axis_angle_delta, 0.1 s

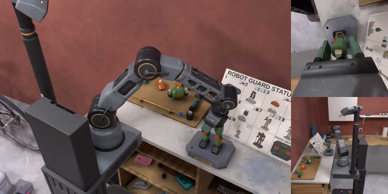R 303 -375 160, 0 34 -94, 100 1 0, 54. Base. Camera -615 -714 1121, 62 45 -64, 56 -83 -4

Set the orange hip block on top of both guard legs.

position: 0.0 0.0 0.2
base: 0.0 0.0 0.0
